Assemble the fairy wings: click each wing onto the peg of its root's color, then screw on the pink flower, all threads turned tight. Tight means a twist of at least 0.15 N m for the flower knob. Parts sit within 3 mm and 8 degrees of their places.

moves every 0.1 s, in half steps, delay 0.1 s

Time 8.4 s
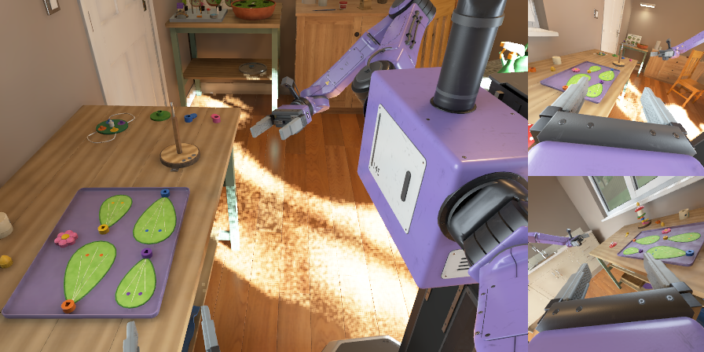C536 R501628475436507423428529563094e594563516 L466627336474507596597500526094e544570273

hold
B500500498
B500500493
B500500486
B500500479
L500500502 B500500472
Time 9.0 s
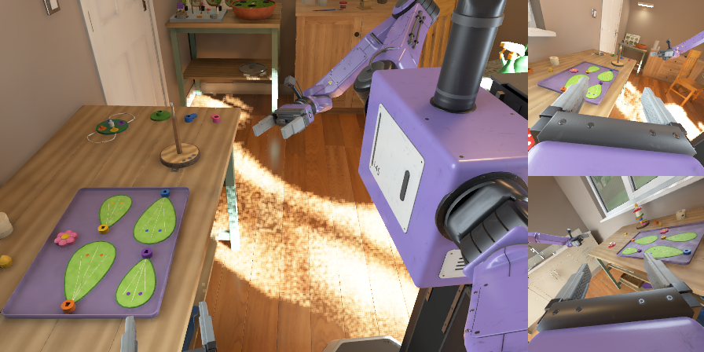C536 R503628477434507425429529565094e596563516 L464627339476507597597500524094e541570273

R502500502 B500500465
L500500502 B500500459
B500500453
B500500447
L500500502 B500500441
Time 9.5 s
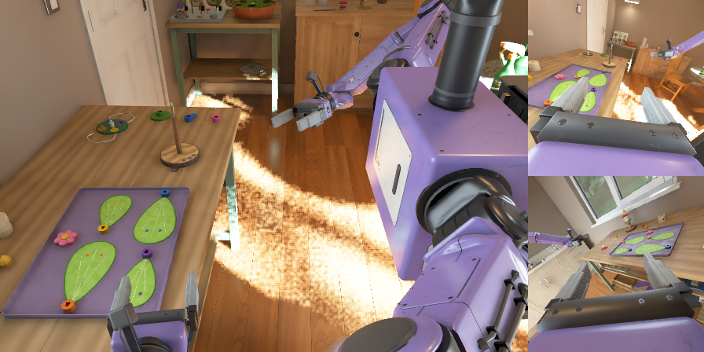C536 R516628488424507435439529574094e612563514 L457627358490507599600500510094e526570281

B500500437
B500500432
B500500428
R502500500 B500500423
B500500420
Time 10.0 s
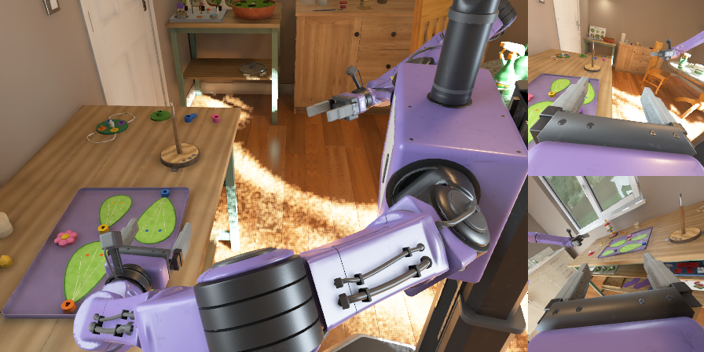C536 R537628502412507453456529585094e639563506 L452627387512507599599500488094e500570299

L500498502 B500500417
B500500415
B500500413
B500500412
L502500500 B500500411
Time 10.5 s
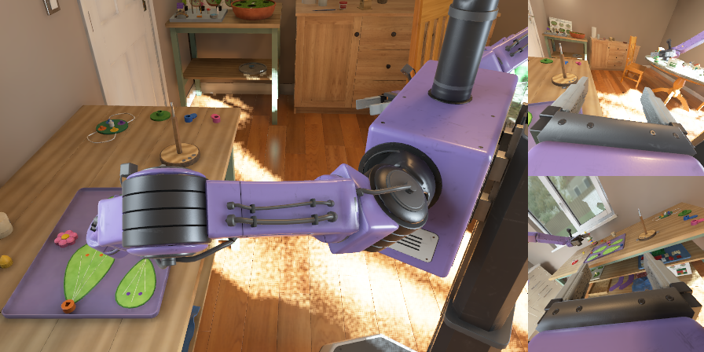C536 R575628513402507484487529595094e669563486 L457627433544507590590500456094e475570329

B500500411
B500500411
B500500413
B500500414
B500500416
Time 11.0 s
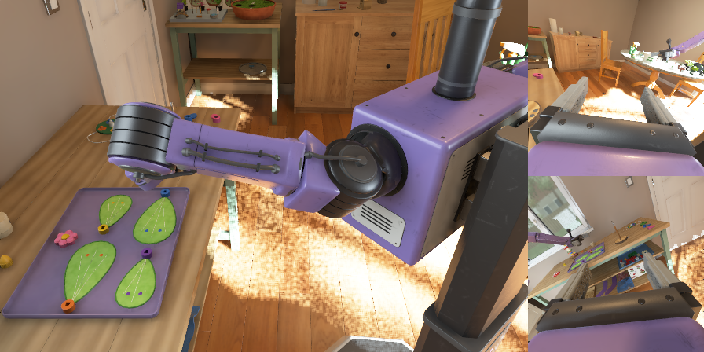C536 R612628512402507516517529594094e693563456 L475627473570507571572500430094e460570369

B500500419
B500500423
B500500426
L498500498 B500500430
B500500435
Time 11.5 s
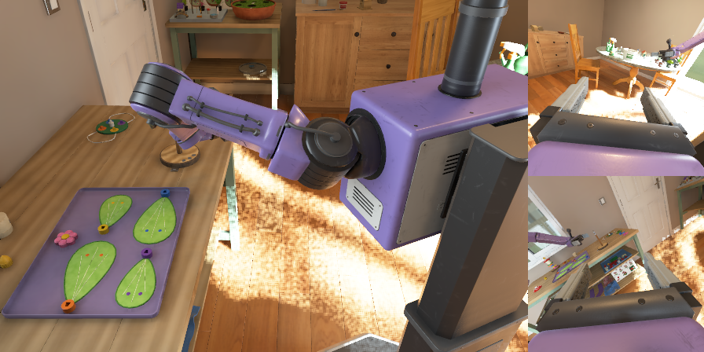C536 R644628501410507543543529586094e706563424 L501627501587507549549500413094e457570407

B500500441
B500500446
L498500500 B500500451
B500500457
R498500502 B500500464
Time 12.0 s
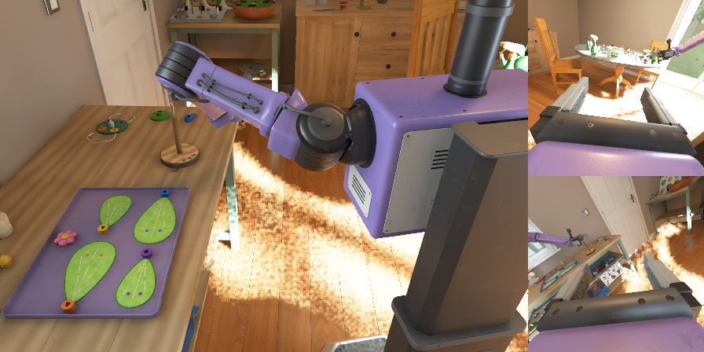C536 R663628487420507560559529575094e709563398 L524627517595507530530500405094e462570434

B500500471
B500500477
L498500500 B500500484
L496500498 B500500491
B502500498
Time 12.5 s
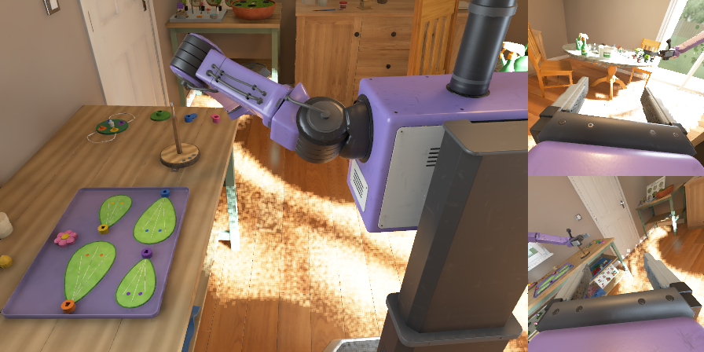C536 R671628481426507567566529570094e708563386 L534627522597507522522500403094e467570447

B507500502
B515500505
B524500509
B532500512
B540501515
